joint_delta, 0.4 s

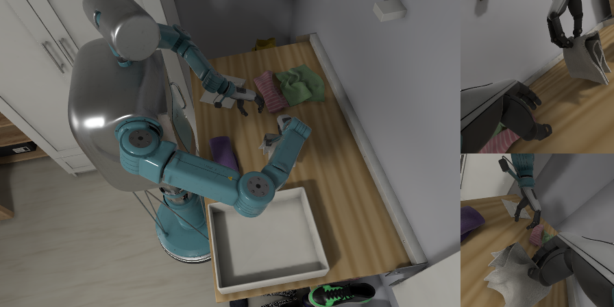R joints 73 33 -89 86 101 -44 -43, 477 -55 946, 1 8 -100, 12 99 8, 8, tips 15 37 123, 21 60 125, 4 61 125. L joints 31 47 -71 124 -6 -64 80, 403 134 892, 20 -15 -97, -97 8 -21, 44, tips 15 -17 124, 21 -76 125, 4 -77 125. Torso joints 389. Base. Camera 252 -715 1915, 2 55 -84, 98 -19 -11

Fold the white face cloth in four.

R530540453552395592705492t502514495i499490496m500495498 L501501501503501498499501t500500500i500500500m500500500 T499 B500500500
